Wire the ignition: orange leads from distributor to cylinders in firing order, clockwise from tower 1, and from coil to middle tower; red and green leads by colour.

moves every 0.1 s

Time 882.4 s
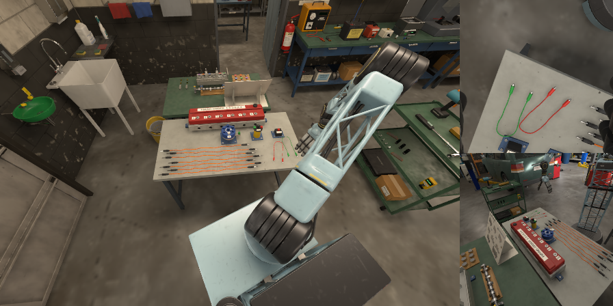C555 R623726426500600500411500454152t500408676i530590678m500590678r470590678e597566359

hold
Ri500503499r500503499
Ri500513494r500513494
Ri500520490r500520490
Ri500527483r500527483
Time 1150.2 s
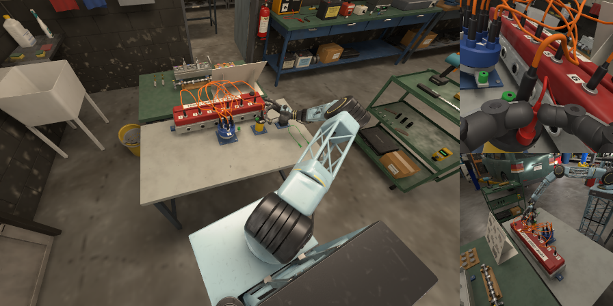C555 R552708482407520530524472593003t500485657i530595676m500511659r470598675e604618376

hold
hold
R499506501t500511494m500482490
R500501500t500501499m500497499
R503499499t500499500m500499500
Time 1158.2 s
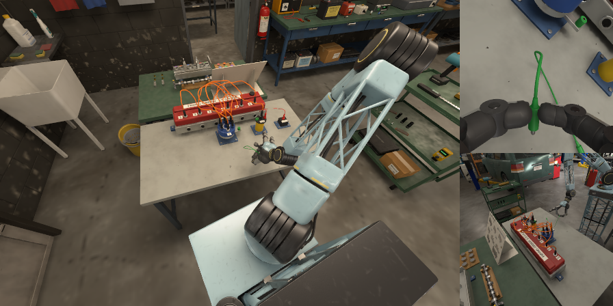C555 R530714406464569563554461574005t500483658i530616664m500511661r470619662e590555356

R468497530511484520500e565553483
R476498531508486520500e561556481
R482499531505488518500
R487500531503490517500
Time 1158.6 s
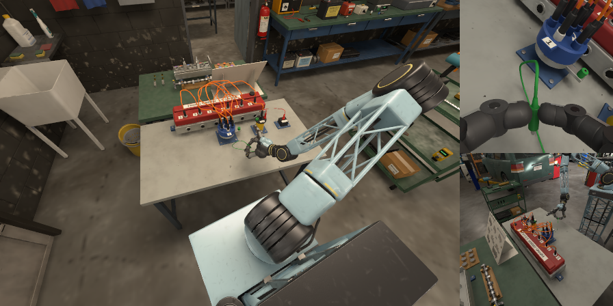C555 R520712417438551559549466580005t500483658i530616664m500511661r470619662e612574351

R490501532502492516500e538555487
R491502534502493516500e518545503
R490502540501494518500e500538520
R490503545499495520500
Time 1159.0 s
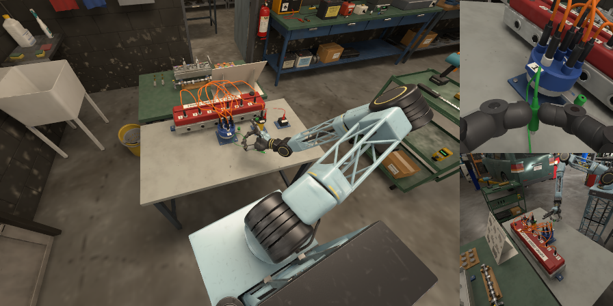C555 R515712431422534553548477585005t500483658i530616664m500511661r470619662e620591351

R490504550498496522500
R491505557498497525500
R490507563497499526500e483564534
R491509559497500520500e482557529
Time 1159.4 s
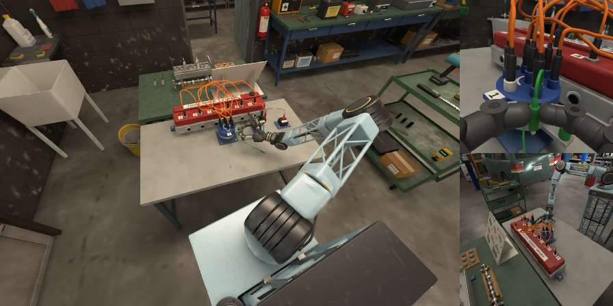C555 R510714453413509548548497588005t500483658i530616664m500511661r470619662e613610365

R492509549499501512500e481539523
R493507537e483523517
R494507527500502501500e488517512
R498503516
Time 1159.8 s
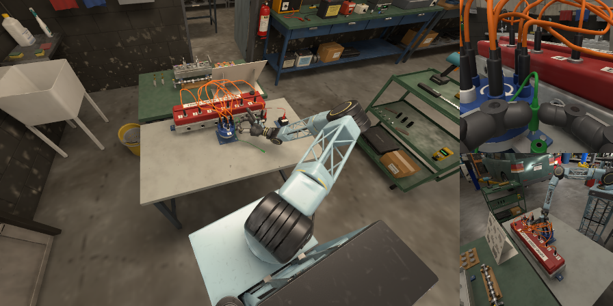C555 R508716467412503548548501588004t500483658i530616664m500511661r470619662e606622373

hold
R500502500
hold
hold
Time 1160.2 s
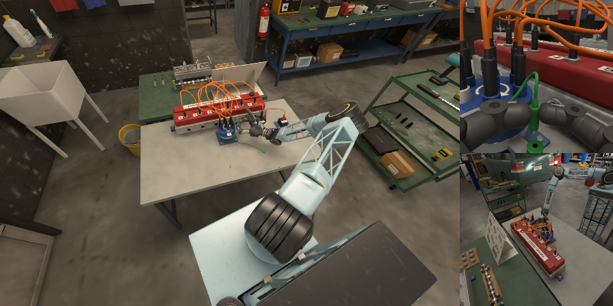C555 R507717468413503549549500587004t500483658i530616664m500511661r470619662e606624373

hold
R501501500
R503502500501500499500
R505504500
R504504499501500498500
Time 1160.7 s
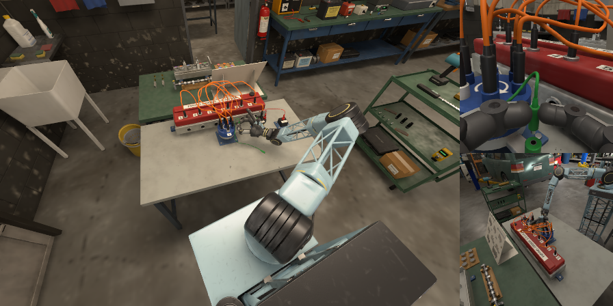C555 R509718468413504549549499587004t500483658i530616664m500511661r470619662e606624373

R502505499
R499505500
R498506501
R497506502
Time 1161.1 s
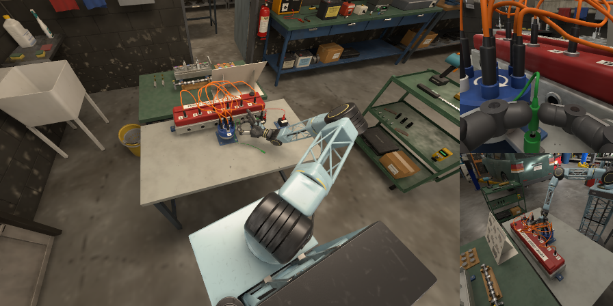C555 R509720468413505549549498587004t500483658i530616664m500511661r470619662e605625374

R498505502
R498505501
R499506500
R500507500
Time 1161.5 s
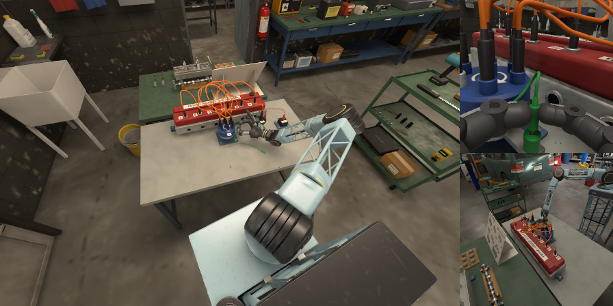C555 R508722468413505549549498587004t500484658i530616664m500511661r470619662e605627375

R500508500
R500508499t500505498m500494497
R500507499
R500505500t500505497i500499501m500492496
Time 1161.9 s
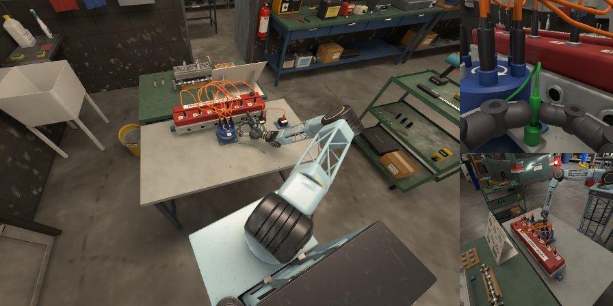C555 R508725468413505549549498587004t500484658i530616664m500511661r470619662e604629375

Rt500506496i500498501m500491495r500500499
hold
Rt500507496i500498501m500490494r500499500
hold
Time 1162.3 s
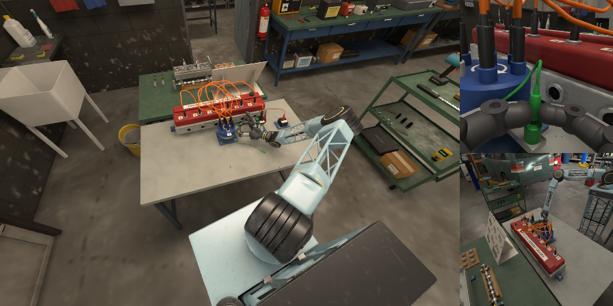C555 R508725468413505549549498587004t500484658i530614665m500511661r470614666e604629375

R500499500i500498502m500488494
R500493500e505495497
R500488500t500508495i500498502m500487493r500505496
R500487500500500502500
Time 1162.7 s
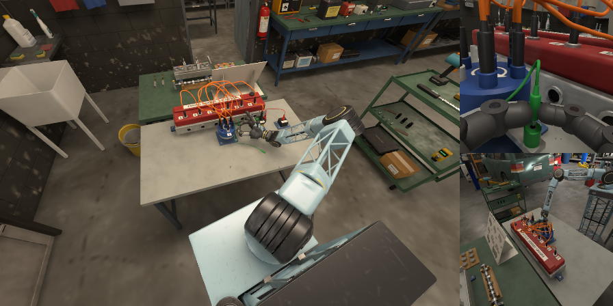C555 R508723468413505549549498587004t500484658i530612667m500511661r470612667e605628374

R500493500499500502500t500509494i500498501m500486491r500504497
R500498500499500502500
Rt500510494i500498501m500484491
hold
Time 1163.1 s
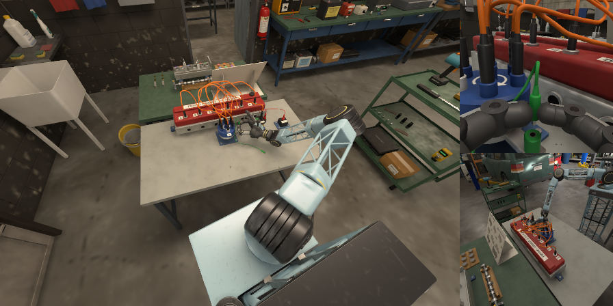C555 R508721468413503549549500587003t500484658i530610668m500511661r470613667e605627374

Rt500511493i500498501m500483490r500502498
hold
R501500499501500501500t500512492i500497502m500482488r500502499
R502502498502500501500
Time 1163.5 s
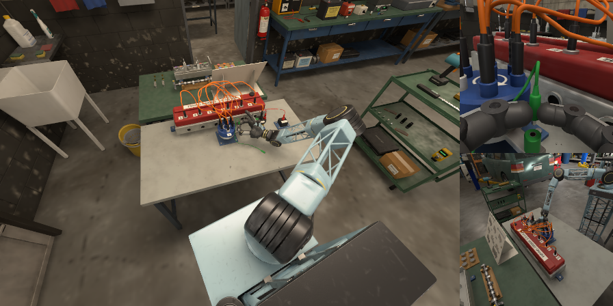C555 R509721468413503549549500587003t500484658i530608669m500511661r470611668e605627374

R503503498503500502500t500513492i500498502m500480488r500503498
R503503498503500502500
R501504499t500514491i500498501m500479486
R499504500
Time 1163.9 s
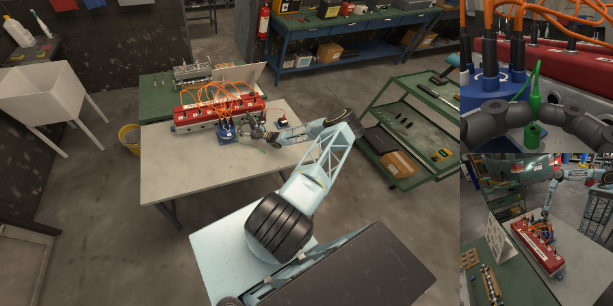C555 R510723467413499549549498587003t500484658i530606671m500511661r470614666e606631373

R497505501m500478485r500498501
R497505502t500515490i500498501m500477484
R497505502
R498505502t500516489i500497501m500476483r500496503
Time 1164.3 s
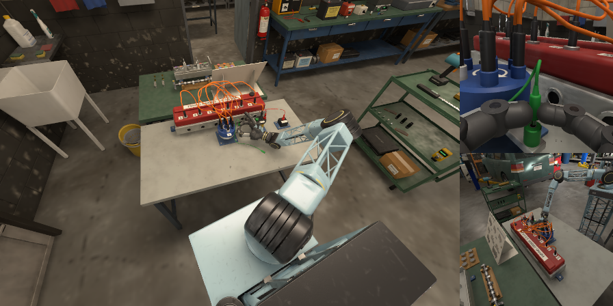C555 R509725468413499549549498587003t500484658i530604672m500510661r470612667e605633374

R499506501i500497501m500476483r500494504
R499506501
R500507500t500517489i500498501m500474482r500498501
R500508500t500517488m500474481r500498501
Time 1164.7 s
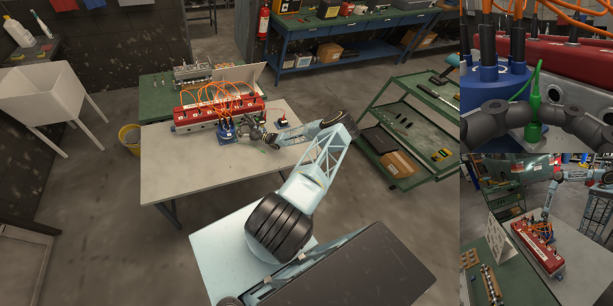C555 R509726468413499549549498587003t500484658i530600673m500510661r470606671e604634375

R500509500e500512500
R500508500t500518487i500498501m500473480r500497502
R500507500500500500500m500472480r500496502
Rt500518488i500497502m500471478
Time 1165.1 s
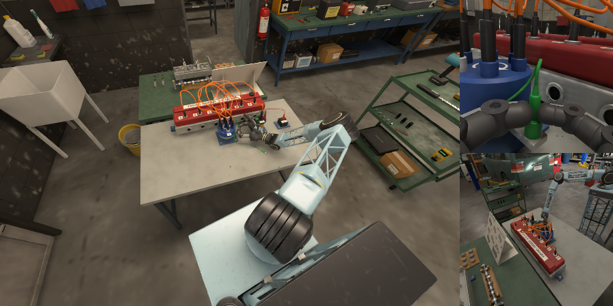C555 R509727468413498549549498587003t500484658i530599674m500510661r470603673e605636374

hold
Rt500519487i500497501m500470476r500497501
Rt500515491i500499501m500476483
R500503500t500505497i500501500m500491495r500500501
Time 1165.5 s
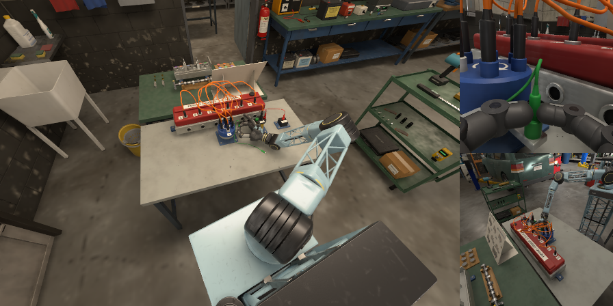C555 R509727468413498549549498587003t500484658i530596676m500510661r470599674e605636374

R500500500t500499500i500502499m500499500r500502499
R501497498m500501500
R502494495t500499500
R505488489t500499500m500501500
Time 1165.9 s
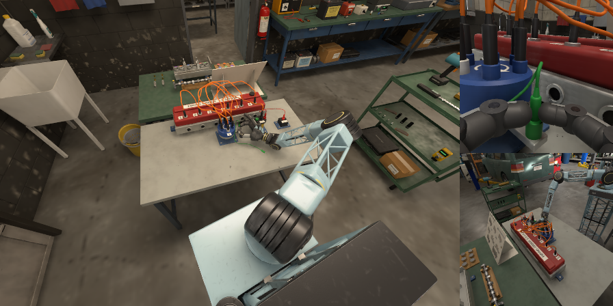C555 R510725467413499549549498587006t500483658i530597675m500513661r470601674e606634373

R508483481t500497500m500503499
R512480466t500493500i500509495m500507498r500508495e524478479
R516480453i500516491r500515491
R519481444500500498500t500497500i500516490m500505500r500516490e532470466
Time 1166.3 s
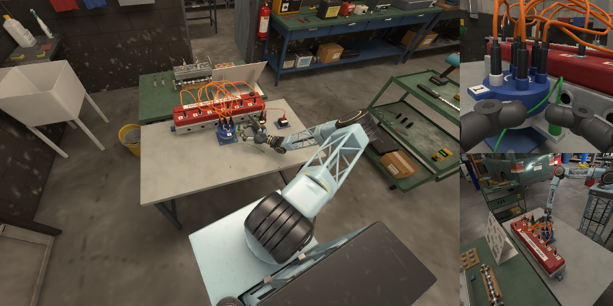C555 R515718452413499550550498587019t500477658i530609669m500520660r470612667e614626366

R519481443501500495500i500515490r500514490e530464464
R519481450502501486500i500512491r500509492e529455459
R519483460503503477500i500509493r500506495e521442461
R519486470502505472500e512437465
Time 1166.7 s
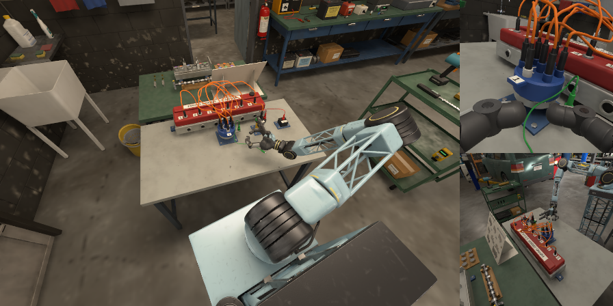C555 R522711434417517554552484584019t500477658i530623658m500520660r470624658e625608350

R517490478501506472500r500502498e505442471
R515493485499507474500i500501499e502451474
R513495489498507477500r500501499e494457485
R511497492497507481500r500504496e480453501
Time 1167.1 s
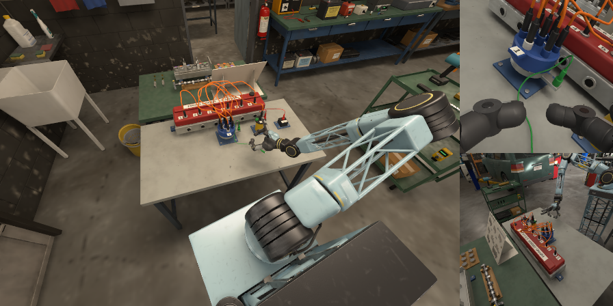C555 R529709428433543561552467579019t500477658i530624657m500520660r470622660e627588340

R510497494497507483500
R510499496496507484500r500504497
R511499497494508484500
R512499499493509484500r500502498
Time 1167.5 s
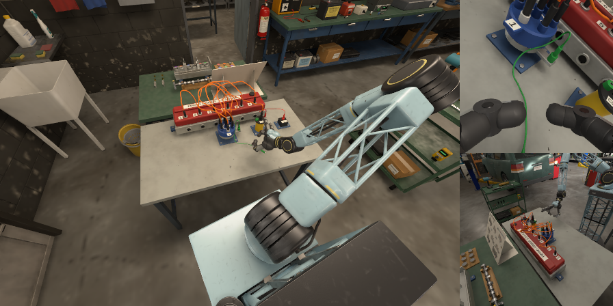C555 R534709426451559564552461576019t500477658i530625657m500520660r470625657e612569346

R511499500492509485500e442452522
R511499500491509486500e441457520
R511500501490509487500e441462518
R510501502489509488500
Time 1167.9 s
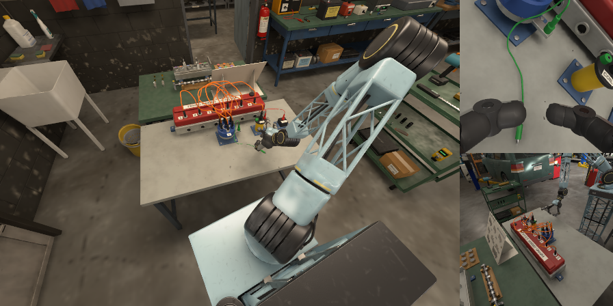C555 R539710426470574560554461575019t500477658i530625657m500520660r470625656e591552353

R509502503488509489500
R510502503487509490500
R509502504486508490500
R508504504485507491500
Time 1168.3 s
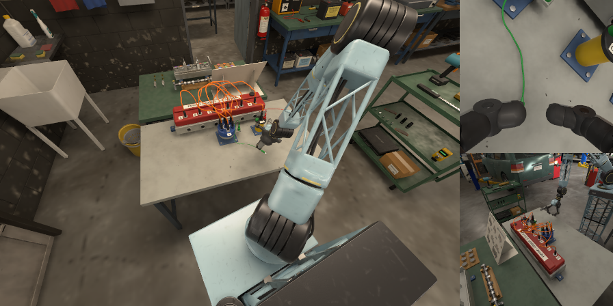C555 R543711426486587548557468575019t500477658i530625657m500520660r470625656e570542358

R508505505485507492500
R508506505484507492500
R508508506482506492500
R506512506480506493500
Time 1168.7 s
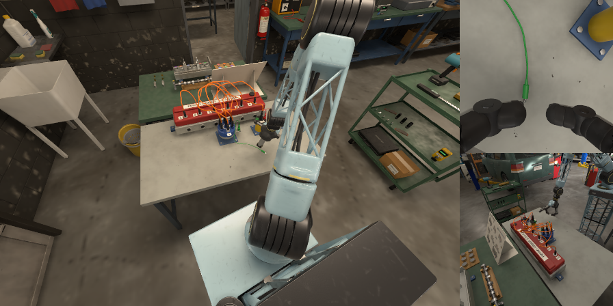C555 R546714427498596528561480576019t500477658i530625657m500520660r470625656e551540364

R507516506479506493500e455517526
R507522506481505493500e464525530
R507528505483504493500
R504531504489502495500
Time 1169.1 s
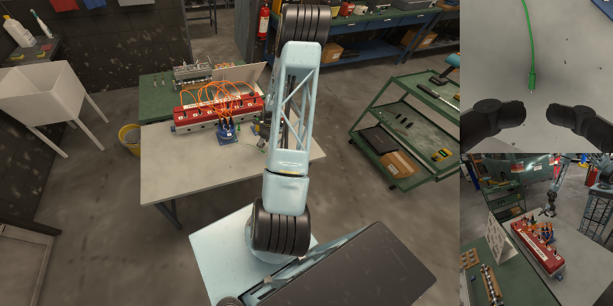C555 R549724427506600503565494576019t500477658i530625657m500520660r470625656e538549374

R502528503
R501518500499500499500
hold
hold
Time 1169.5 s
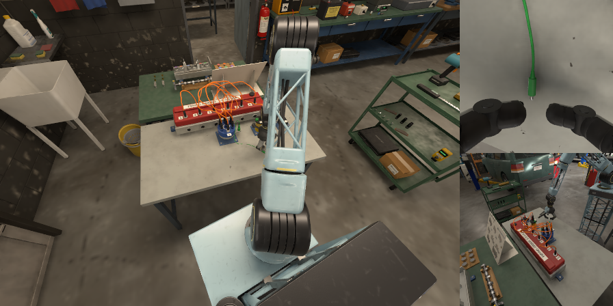C555 R549730428507600500565495576019t500477658i530625657m500520660r470625656e535556380

hold
hold
R499508501
R497517502
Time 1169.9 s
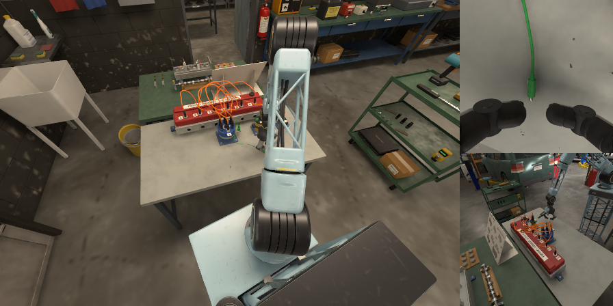C555 R549732428508600500565495576019t500477658i530625657m500520660r470625656e535556381

R496523503
R496522502
R498520501501500500500
R499520500
